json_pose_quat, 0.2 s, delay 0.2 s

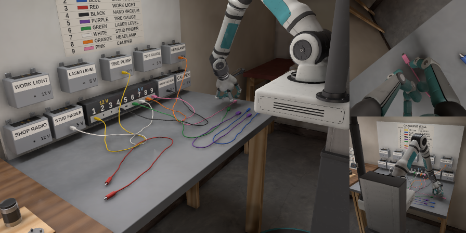R 510 -264 45, -1 -55 -84, 1 84 -55, 39, tips 0 28 100, 20 -6 146, 16 22 109, -16 22 108, -19 -6 147. Base. Camera -228 1071 526, 61 -71 -36, -77 -63 -5
{"arm": {"position": [0.510, -0.264, 0.045], "rotation": [0.002, -0.005, -0.959, 0.284], "gripper": 0.039, "thumb": [0.000, 0.028, 0.100], "index": [0.020, -0.006, 0.146], "middle": [0.016, 0.022, 0.109], "ring": [-0.016, 0.022, 0.108], "little": [-0.019, -0.006, 0.147]}, "base": [0.000, 0.000, 0.000]}

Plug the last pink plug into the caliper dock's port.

{"arm": {"position": [0.510, -0.276, 0.035], "rotation": [0.001, 0.000, -0.959, 0.285], "index": [0.019, -0.007, 0.146]}}
